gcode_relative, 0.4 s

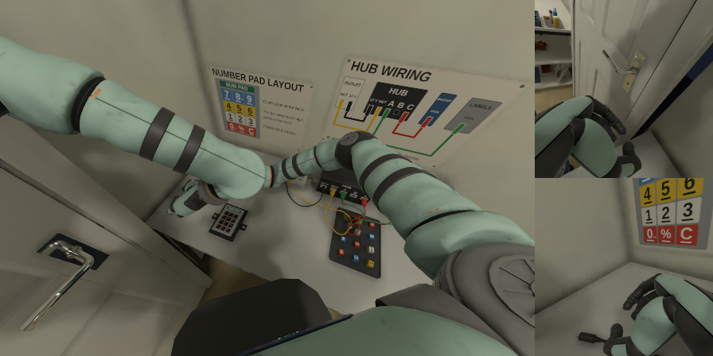R 597 -8 59, 14 80 -59, 98 -18 -2, 13, tips 14 21 91, 14 57 92, 5 36 62. L 381 105 277, 76 36 -54, 59 -72 36, 5, tips 14 -27 90, 15 -52 92, 5 -36 62. Base. Head -15 47. Camera 108 -21 620, 60 -18 -78, -26 -97 2

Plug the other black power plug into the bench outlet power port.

T1 G91 G1 X0.4 Y10.4 Z-14.3 A-1.3 B-0.6 C4.1 S12.8
T2 G91 G1 X0.0 Y0.0 Z0.0 A0.0 B0.0 C0.0 S5.3
